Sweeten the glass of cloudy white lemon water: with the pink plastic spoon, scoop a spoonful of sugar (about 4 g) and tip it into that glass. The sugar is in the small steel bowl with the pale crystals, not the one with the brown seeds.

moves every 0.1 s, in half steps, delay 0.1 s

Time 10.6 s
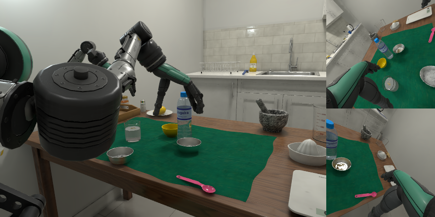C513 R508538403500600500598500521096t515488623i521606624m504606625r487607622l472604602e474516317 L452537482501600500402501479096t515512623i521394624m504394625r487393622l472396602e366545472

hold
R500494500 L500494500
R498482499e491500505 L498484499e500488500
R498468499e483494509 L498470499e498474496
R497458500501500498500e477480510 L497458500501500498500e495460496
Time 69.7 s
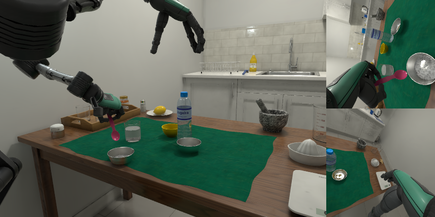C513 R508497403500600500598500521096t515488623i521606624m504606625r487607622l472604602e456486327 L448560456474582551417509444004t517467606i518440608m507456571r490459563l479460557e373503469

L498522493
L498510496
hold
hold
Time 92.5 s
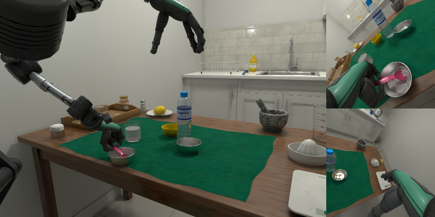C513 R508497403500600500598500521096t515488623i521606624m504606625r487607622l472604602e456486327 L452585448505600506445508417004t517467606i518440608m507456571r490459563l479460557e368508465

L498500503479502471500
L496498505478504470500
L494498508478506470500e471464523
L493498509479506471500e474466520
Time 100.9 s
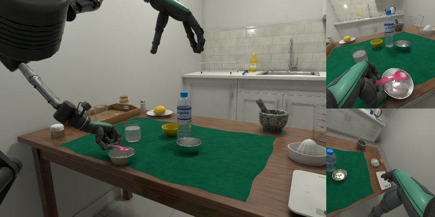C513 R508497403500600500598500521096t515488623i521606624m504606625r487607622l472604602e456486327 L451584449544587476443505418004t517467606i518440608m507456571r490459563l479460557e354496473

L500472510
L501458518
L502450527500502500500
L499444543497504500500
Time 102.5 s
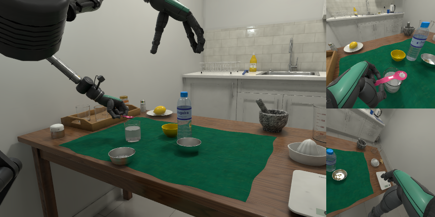C513 R508497403500600500598500521096t515488623i521606624m504606625r487607622l472604602e456486327 L451568503541584463436497423004t517467606i518440608m507456571r490459563l479460557e356471484

L498500534
L501498518
hold
hold
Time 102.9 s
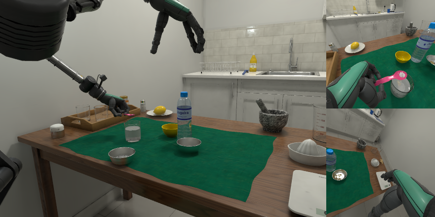C513 R508497403500600500598500521096t515488623i521606624m504606625r487607622l472604602e456486327 L451568508540584462436496423004t517467606i518440608m507456571r490459563l479460557e357473483

hold
hold
hold
hold
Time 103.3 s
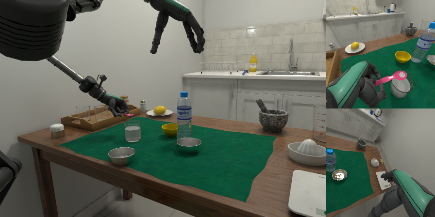C513 R508497403500600500598500521096t515488623i521606624m504606625r487607622l472604602e456486327 L451568508540584463436497423004t517467606i518440608m507456571r490459563l479460557e357473483

hold
L501494498508502503500
L504490498516502505500
L506486499521500506500
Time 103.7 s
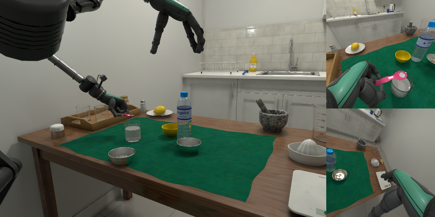C513 R508497403500600500598500521096t515488623i521606624m504606625r487607622l472604602e456486327 L451567508539586466435499424004t517467606i518440608m507456571r490459563l479460557e357472484

L500486500524500509500
L497488500524500511500
L497488498527500514500
L501484496532500515500
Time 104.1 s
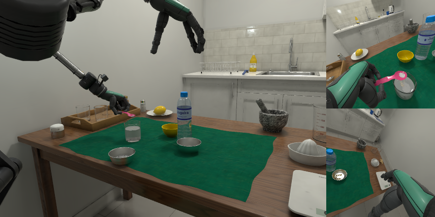C513 R508497403500600500598500521096t515488623i521606624m504606625r487607622l472604602e456486327 L451565509533593481436507424004t517467606i518440608m507456571r490459563l479460557e360465485

L502482494534500514500
L503482492536500513500
L505482491536502513500
L505482491534502514500
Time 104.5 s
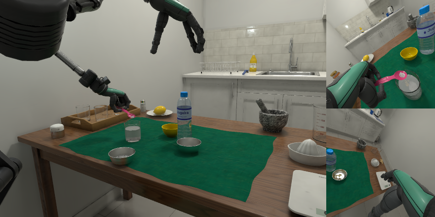C513 R508497403500600500598500521096t515488623i521606624m504606625r487607622l472604602e456486327 L451562508523597506434520427004t517467606i518440608m507456571r490459563l479460557e360464485

L506482489534500514500
L507484488536500513500
L507486485536500513500
L506486487536500513500
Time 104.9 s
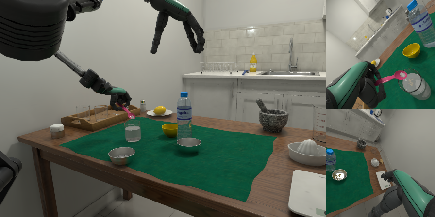C513 R508497403500600500598500521096t515488623i521606624m504606625r487607622l472604602e456486327 L451558507512594531431531434004t517467606i518440608m507456571r490459563l479460557e361467485

L507486485536500516500
L507488485536500516500
L508490483534500514500
L506490482536500513500
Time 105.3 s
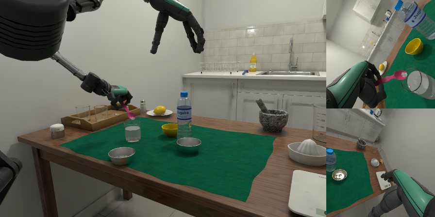C513 R508497403500600500598500521096t515488623i521606624m504606625r487607622l472604602e456486327 L452555505502584555427539443004t517467606i518440608m507456571r490459563l479460557e365474484

L508490481536500513500
L508492481534500514500
L506494482534500514500
L506496482534500514500
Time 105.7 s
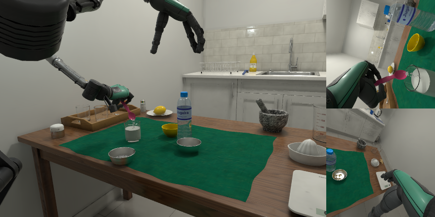C513 R508497403500600500598500521096t515488623i521606624m504606625r487607622l472604602e456486327 L454552501494567574423544454004t517467606i518440608m507456571r490459563l479460557e370483481

L507498485528500509500
L504498488521500506500
hold
L500500497503500502500
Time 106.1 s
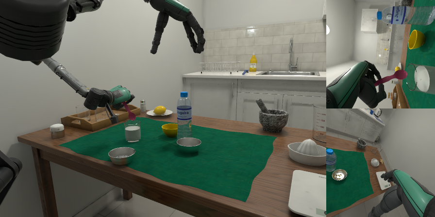C513 R508497403500600500598500521096t515488623i521606624m504606625r487607622l472604602e456486327 L455551499490551585420547462004t517467606i518440608m507456571r490459563l479460557e374491478

hold
hold
L501492506492496501500
L501486511482492501500
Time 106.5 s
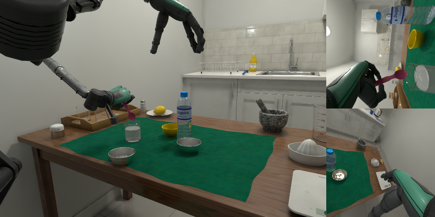C513 R508497403500600500598500521096t515488623i521606624m504606625r487607622l472604602e456486327 L455551499488553584420545461004t517467606i518440608m507456571r490459563l479460557e374490478

L502482514475488503500
L499480514469486504500
L502482501466488501500
L506488482466490498500e503476510
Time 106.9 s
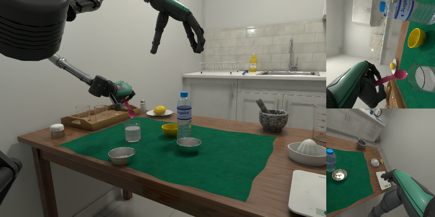C513 R508497403500600500598500521096t515488623i521606624m504606625r487607622l472604602e456486327 L454548501481567572423535447004t517467606i518440608m507456571r490459563l479460557e373486480

L515496448469494494500
L523504419473498489500
L527512404476502486500
L530514401474502485500
